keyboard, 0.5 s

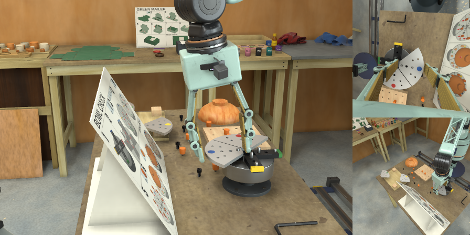R 108 398 904, 18 98 2, -98 18 -10, 97. Base. Camera 507, 0 34 94, 100 1 0

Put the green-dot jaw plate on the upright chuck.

> a32 r36 w43 j1 z8
